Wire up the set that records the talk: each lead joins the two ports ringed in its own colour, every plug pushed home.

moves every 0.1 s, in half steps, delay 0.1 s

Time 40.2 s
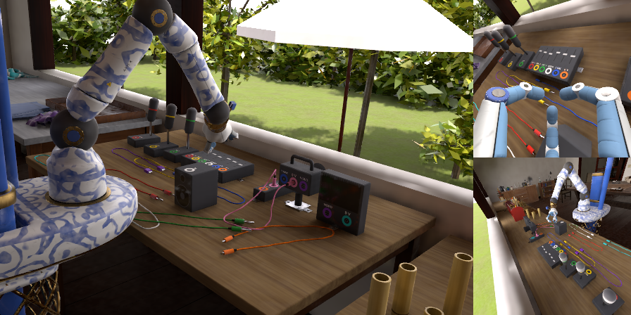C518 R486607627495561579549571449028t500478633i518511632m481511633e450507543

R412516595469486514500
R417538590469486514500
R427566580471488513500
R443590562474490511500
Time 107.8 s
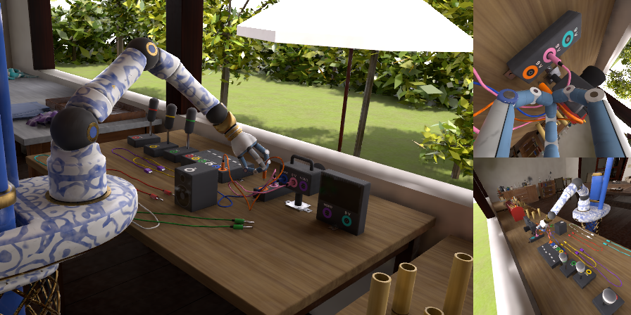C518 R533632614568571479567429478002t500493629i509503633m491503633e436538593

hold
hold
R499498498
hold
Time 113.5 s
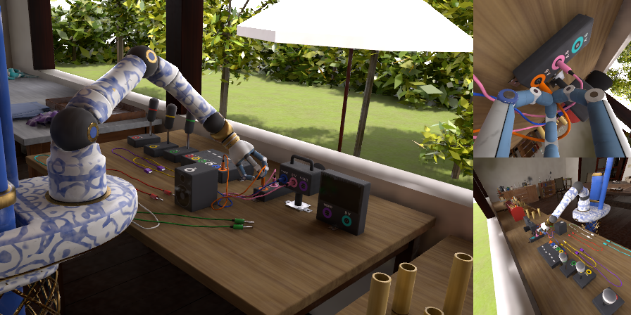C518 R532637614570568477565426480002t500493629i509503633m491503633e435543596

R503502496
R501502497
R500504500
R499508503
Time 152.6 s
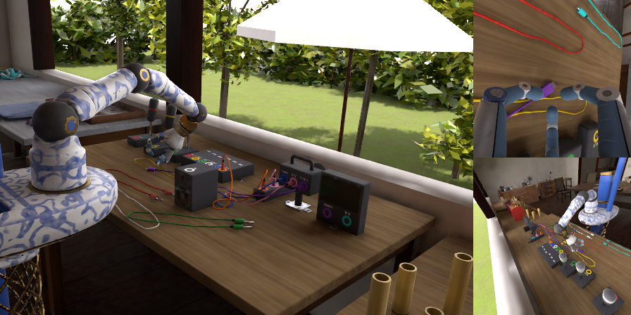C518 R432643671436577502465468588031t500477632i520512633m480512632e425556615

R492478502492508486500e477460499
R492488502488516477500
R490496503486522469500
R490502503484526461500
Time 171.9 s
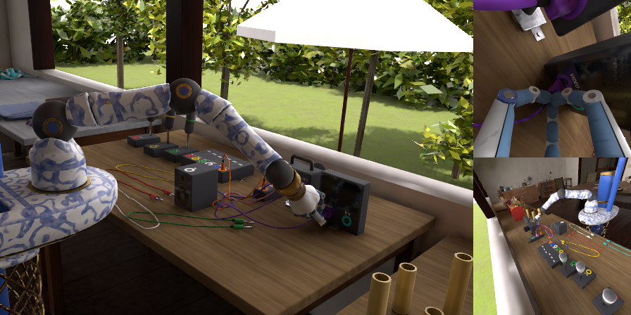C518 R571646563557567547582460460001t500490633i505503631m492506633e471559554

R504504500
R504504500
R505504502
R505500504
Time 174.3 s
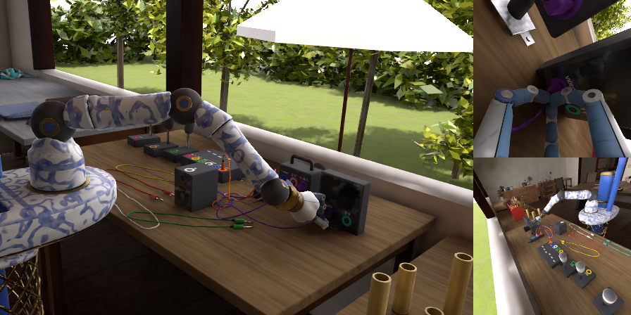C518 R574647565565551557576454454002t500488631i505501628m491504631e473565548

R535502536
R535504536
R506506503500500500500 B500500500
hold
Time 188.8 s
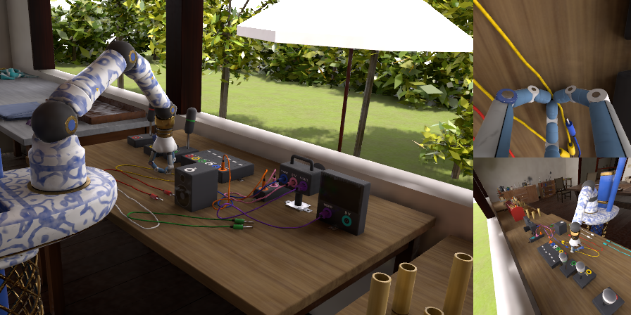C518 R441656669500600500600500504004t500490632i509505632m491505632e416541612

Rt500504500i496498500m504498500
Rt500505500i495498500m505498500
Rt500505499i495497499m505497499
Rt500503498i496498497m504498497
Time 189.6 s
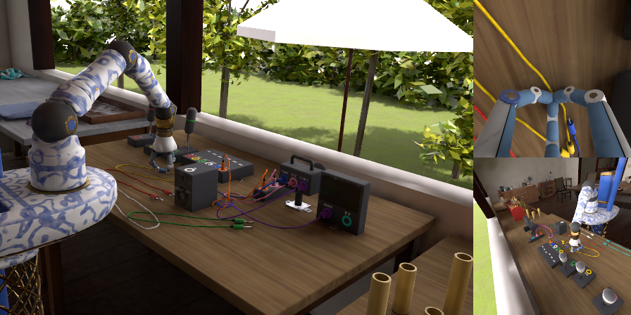C518 R441655669500600500600500504000t500493634i508505634m493505634e416541612

R488486504
R472486511i487492489
R457492516
R448498521
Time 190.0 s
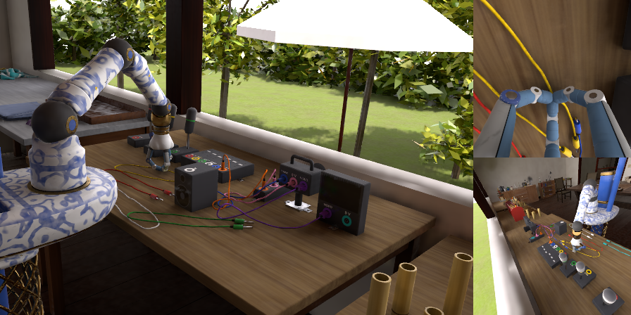C518 R435653671500600500600500504000t500492634i507504634m493504634e412539612

R443500524
R443500524
R446500522
R455500517
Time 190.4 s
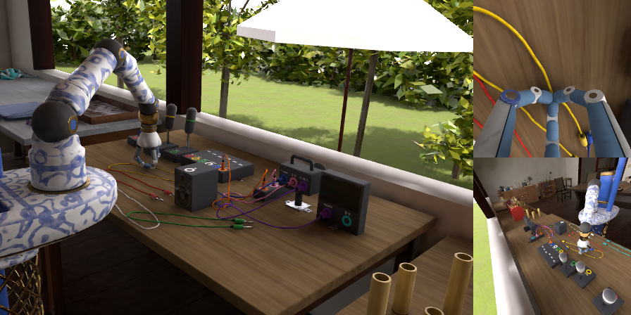C518 R423653676500600500600500504000t500492634i507504634m493504634e405540615

R468500513
R483500507501500502500
R494500501
hold
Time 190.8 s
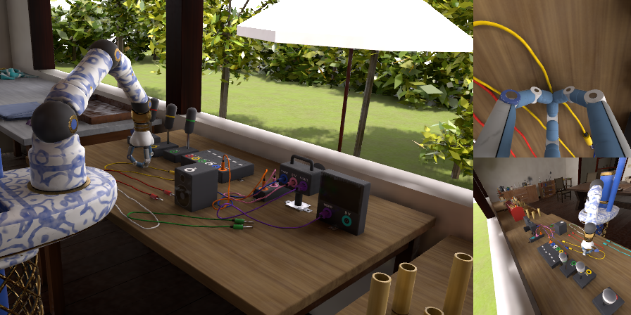C518 R418653678499600500600501504000t500492634i507504634m493504634e403541616

R500500500
hold
Rt500505494i492495492m507495492
Rt500496497i501500496m498501496
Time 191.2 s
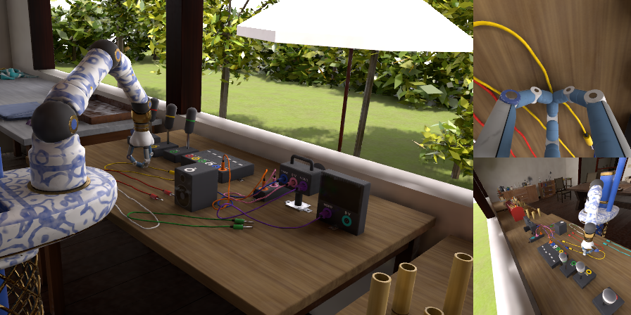C518 R418654678499600500600501504000t500492634i507504634m493504634e403541616

Rt500490499i507504499m492504499
Rt500490500i508505500m491505500
hold
hold
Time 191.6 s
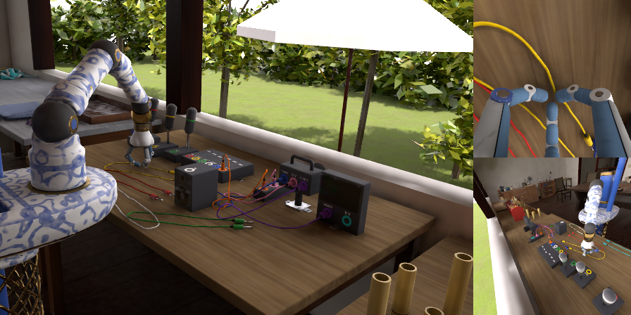C518 R418654678499600500600501504018t500482632i514508632m486508632e403541616

hold
R502496499t500498500i502501500m498501500
R502480499500498500500t500497500i503502500m497502500
R504466498499494498500
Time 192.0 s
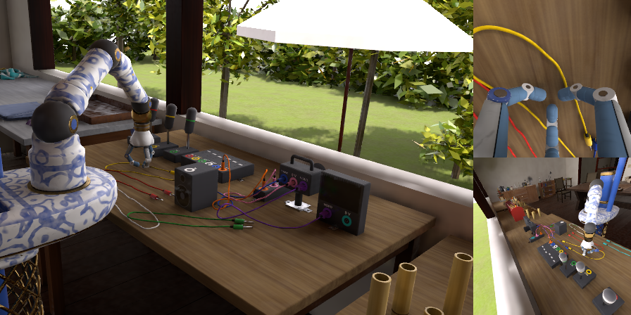C518 R418652678499600500600501504024t500480632i517510633m483510632e403540615

R505462497498484496500
R505464497497474495500
R506464499494462494500
R507466496492454493500
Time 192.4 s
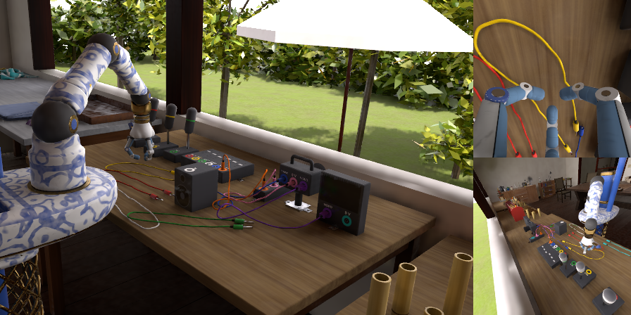C518 R420644677503600498597497524027t500479632i519511633m481511632e402535613

R510464497491448491500
R512464496490444490500
R512468496488444490500
R513468495486442491500
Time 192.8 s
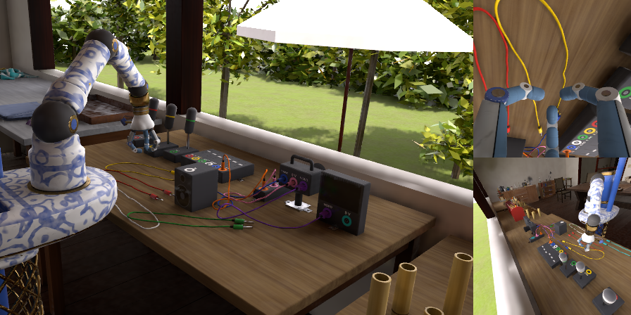C518 R422636676512599494578494563027t500479632i519511633m481511632e402532611

R515472494486444494500
R517474493483444493500
R519478492483444493500
R520482491481444494500
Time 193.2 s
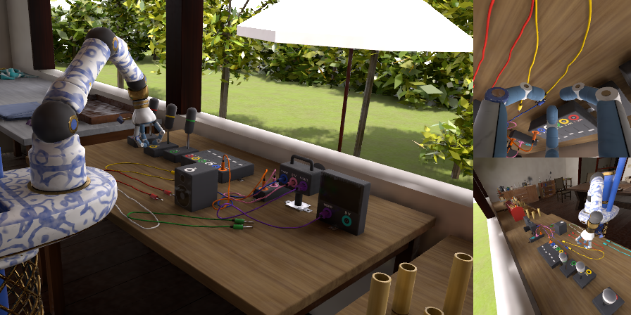C518 R426630675521597490543500590027t500479632i519511633m481511632e402531610

R524488489479444495500
R525492491479444495500
R527496490478446496500
R527500488476446497500
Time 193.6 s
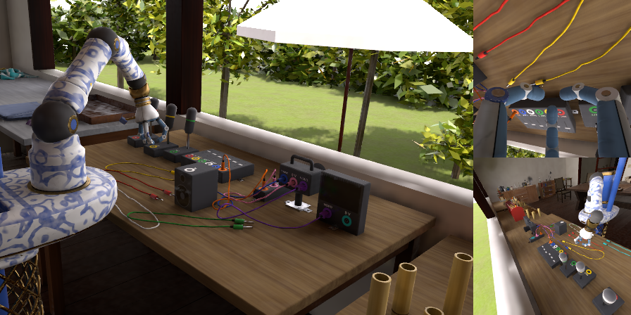C518 R432628672529594485501515599027t500479632i519511633m481511632e404531610

R527506488476446497500
R527510490474446498500
R525514491472448499500
R525520491472448499500
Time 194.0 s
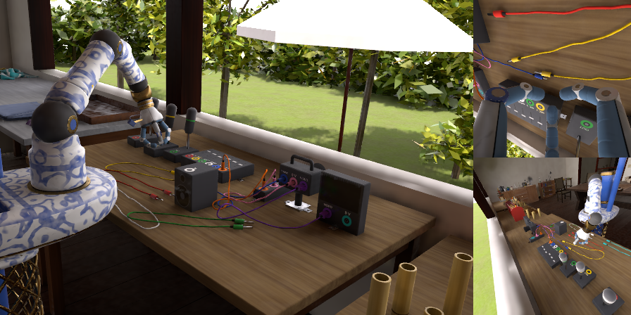C518 R438630670538591481462534586027t500479632i519511633m481511632e406534611

R524526489470448500500
R520528491471450502500
R517532493471454502500
R513534495475460500500
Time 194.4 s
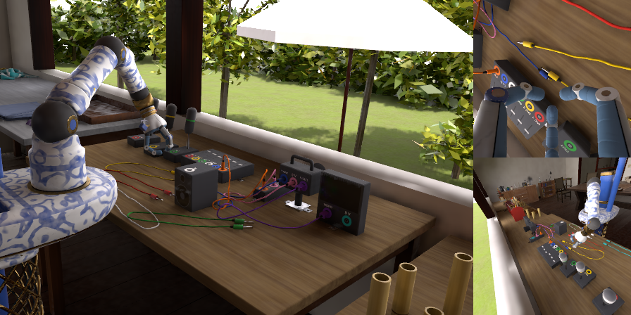C518 R444636668545586477434549556027t500479632i519511633m481511632e408539614

R510536497480468501500
R507536496485476501500
R505536497491488500500
R504534498
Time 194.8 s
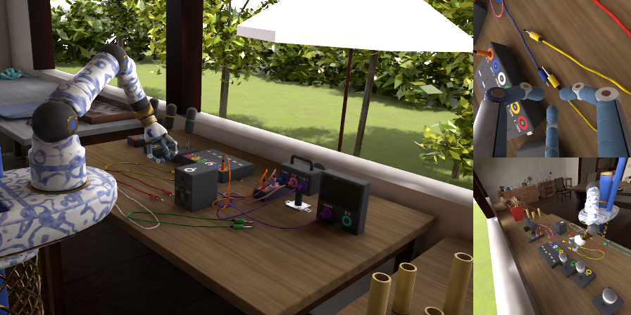C518 R445645667549584476425554537027t500479632i519511633m481511632e408545617

R502520499
R500506500502500499500
hold
hold
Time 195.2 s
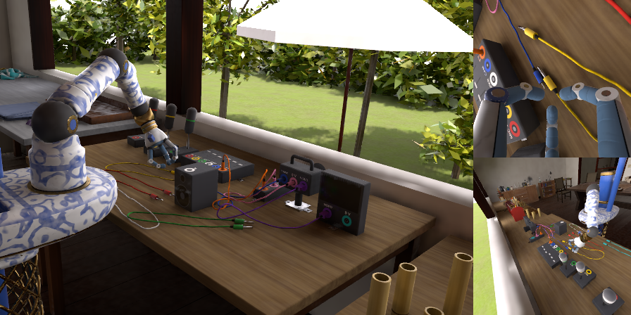C518 R446647667549584476425555537027t500479632i519511633m481511632e408547617

hold
R503502496500506500500
R506506494500512500500
R509512495500520500500
R510516493501524502500
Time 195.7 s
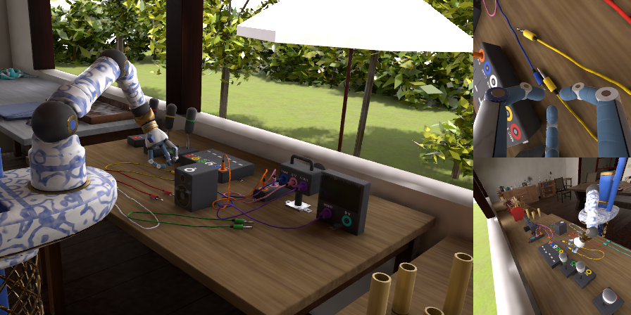C518 R446648667547584473428555542027t500479632i519511633m481511632e409550618

R511514492501524502500
R510514493500520500500
R507514496500514500500
R504514498500508500500
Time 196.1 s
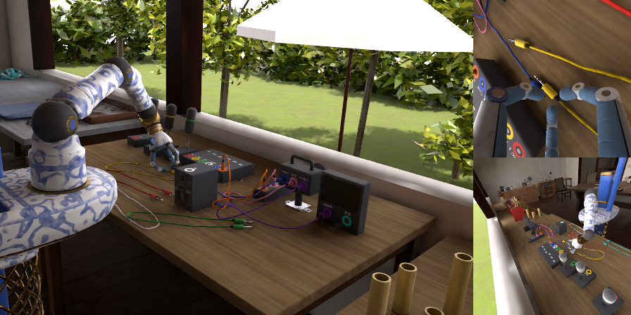C518 R448652665542584465435554554027t500479632i519511633m481511632e411556619

R502516499
R500516500
hold
hold
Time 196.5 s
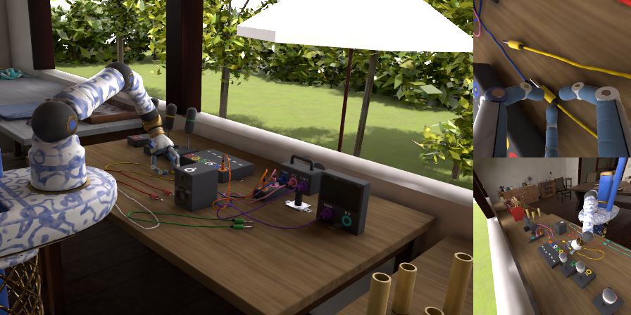C518 R449654665541584465437554555026t500479632i519509632m482509632e412558620

Rm500502501
Rt500504500i498501501m502501501
Rt500506500i496500501m504499501
hold
Rt500504500i495499500m504499500
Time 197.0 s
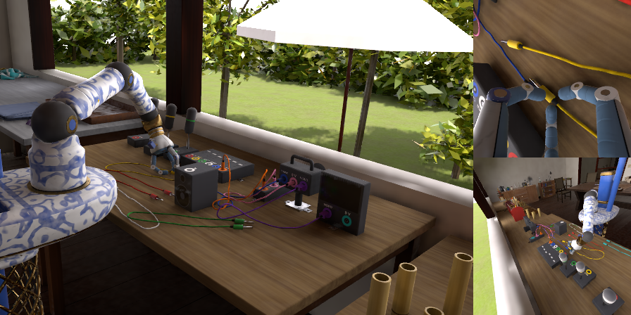C518 R449654665541584465436554555021t500483632i517508632m483508632e412558620

Rt500498500i495499500m505499500
Ri495499500m504498500
Ri496499500m504498500
Rt500499501i496499500m504498500
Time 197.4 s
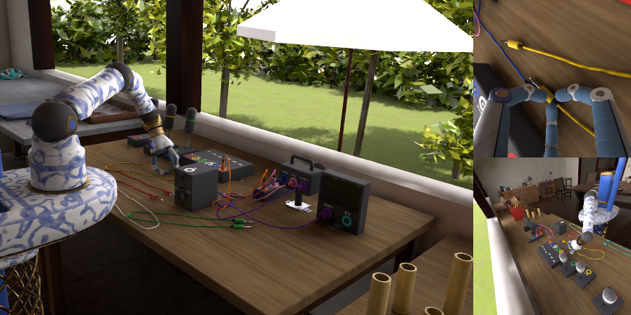C518 R449654665541584465436554555015t500482632i513506632m488506632e412558620

Ri496499500m505499500
Ri496499501m500501500
Ri496499500
Rt500503499i496499498m505498497
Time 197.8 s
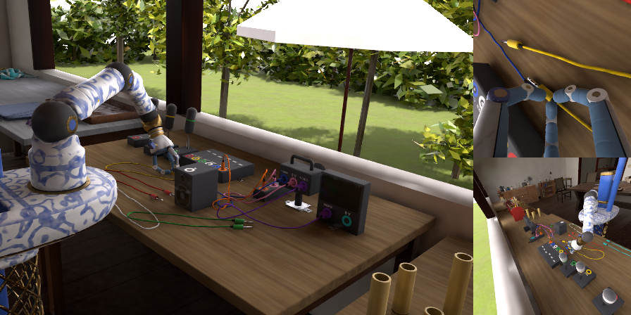C518 R449654665541584465437554555012t500481632i510505633m489505633e411558620

R502502499t500504498i496499496m506497496
R502492499
R501478497m505498497
R500468500t500502499i496498497m506498497
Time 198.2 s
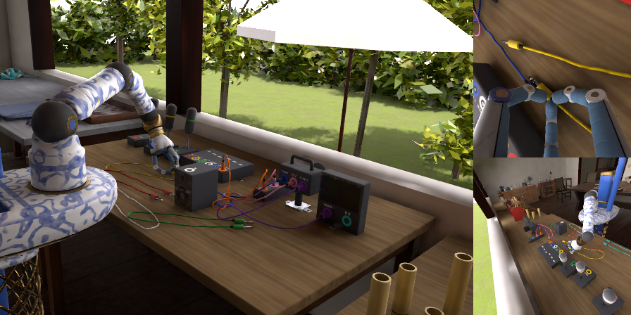C518 R449653665541584464437554555008t500484631i509504632m491504632e412556619

R500464500t500502500i495498497
R500468500t500503499i494498496m507498496
R499474498t500503499i492497495m508497495
R500486500t500503499
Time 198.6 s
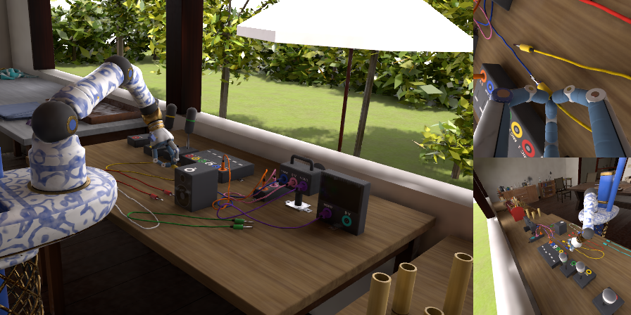C518 R449646665541584465436554555006t500486630i509504632m491504632e411551618

hold
R500500500m509497495
Rt500501500i491497495m509497495
Rt500501501
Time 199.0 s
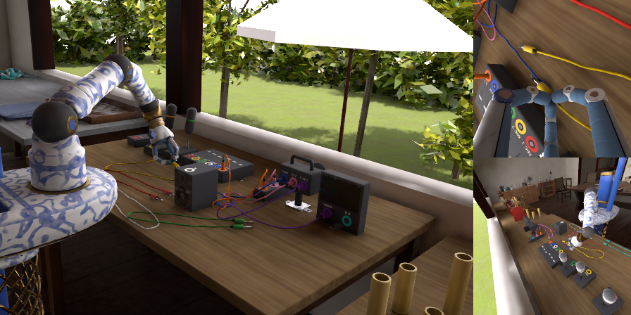C518 R449645665541584465436554555004t500489629i509502632m492502632e411551618

R500496500
R497482504t500502500i490498494m509497494
R495466512505502502500m510497494
R489458522514504506500
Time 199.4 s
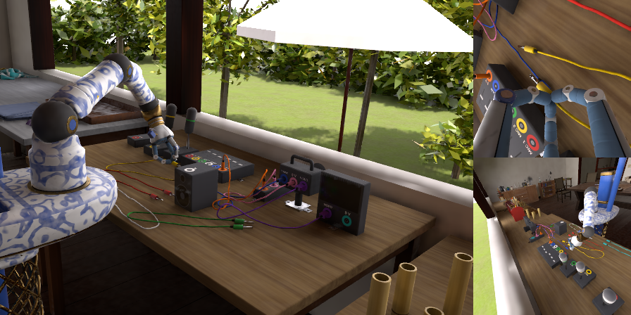C518 R448642666541584465436554556003t500490629i509502633m492502633e411549617

R486456533521504509500i490497494
R482460543530506513500
R476464553539508518500
R473468560545510524500t500502500i489497493m511497493
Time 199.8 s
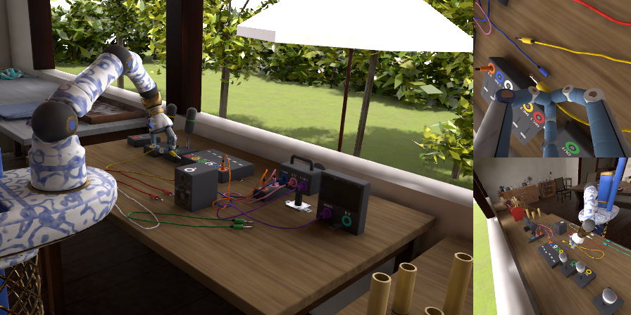C518 R444633675532593481435536567002t500490629i509501633m492502633e413540613

R472474563549510528500t500503499i488497492m512496492
R471478565551512532500t500504498i487496491m513496491
R470480563552512533500t500504498i486495490m514495490
R472484563551512536500t500504498
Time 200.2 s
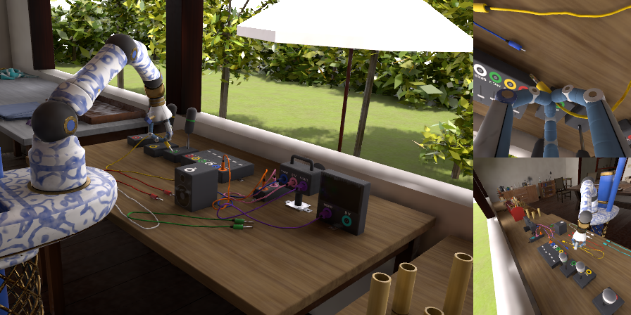C518 R437628690511598514438495579002t500491630i509501633m492501633e420534606

R472486563548512538500
R471488565546510539500
R471488568544510540500
R472490567539508538500t500505498
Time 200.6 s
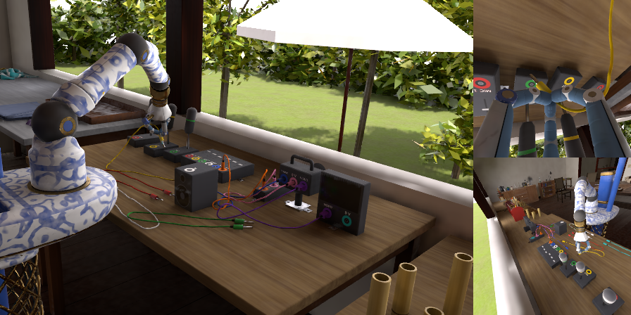C518 R430624705487587547453453575002t500491630i508501633m492501634e431537602

R471494565534506534500
R475504559527504524500
R476512553519502519500m515495489
R482522539i485495489
